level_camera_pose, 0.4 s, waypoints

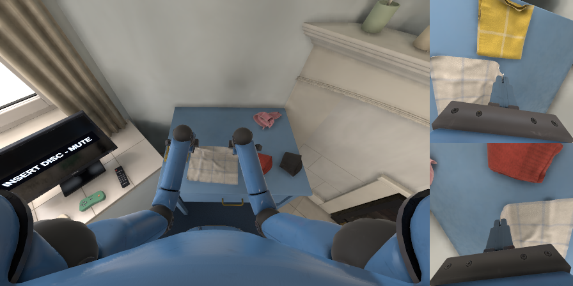R 113 713 437, 2 95 32, -7 32 -94, 2. L -121 714 451, 3 95 32, 7 -32 94, 2. Base. Head 0 56. Camera 987, 0 83 56, 100 0 0
R528678359502595532493532406002 L470679363503595532507468594002 B500500500 E500500

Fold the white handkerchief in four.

R528678349503589546493546412000 L470679353503589546507454588000
